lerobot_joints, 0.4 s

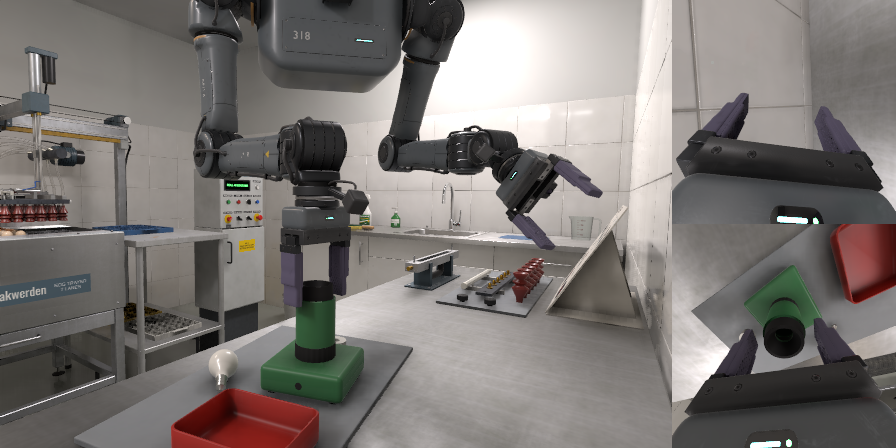R joints 0 1 -32 94 23 -93 152, 384 -77 143, 0 0 -100, 60 -80 0, 80. L joints -31 -6 8 123 -2 -37 99, 415 301 254, 81 11 -58, -54 -26 -80, 94. Torso joints 740. Base. Camera 957 -158 282, -98 18 -7, 18 98 1
{"right_j1.pos": -0.3, "right_j2.pos": 1.4, "right_j3.pos": -31.6, "right_j4.pos": 94.1, "right_j5.pos": 23.0, "right_j6.pos": -93.3, "right_j7.pos": 152.0, "right_grip.pos": 85, "left_j1.pos": -31.3, "left_j2.pos": -6.2, "left_j3.pos": 8.5, "left_j4.pos": 123.1, "left_j5.pos": -1.8, "left_j6.pos": -36.8, "left_j7.pos": 99.4, "left_grip.pos": 100, "t1.pos": 740.2, "forward.pos": 0.0, "left.pos": 0.0, "turn_left.pos": 0.0}

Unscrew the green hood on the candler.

{"right_j1.pos": 1.7, "right_j2.pos": -4.8, "right_j3.pos": -32.7, "right_j4.pos": 84.1, "right_j5.pos": 57.6, "right_j6.pos": -86.1, "right_j7.pos": 155.0, "right_grip.pos": 80, "left_j1.pos": -31.3, "left_j2.pos": -6.3, "left_j3.pos": 8.4, "left_j4.pos": 123.2, "left_j5.pos": -1.8, "left_j6.pos": -36.9, "left_j7.pos": 99.3, "left_grip.pos": 100, "t1.pos": 739.3, "forward.pos": -0.1, "left.pos": -0.1, "turn_left.pos": 0.0}
